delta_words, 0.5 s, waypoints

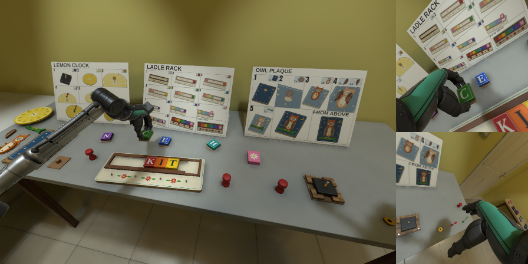R 474 224 183, 0 100 -1, 84 1 54, 96, tips 15 -12 123, 21 106 124, 4 106 125, -13 107 122, -28 104 102. L -219 402 493, 0 100 0, -14 0 -99, 40, tips 15 -19 124, 24 -74 125, 7 -74 125, -10 -41 57, -22 -42 52. Base. Head 11 32. Camera 494, -2 63 77, 100 3 0

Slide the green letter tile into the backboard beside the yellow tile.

R right 0t500500500 L right 114 down 2 near 70 tipaway 0 close 15t501489498i499506499m500505499r500499499l500500500 B500500500 E500500
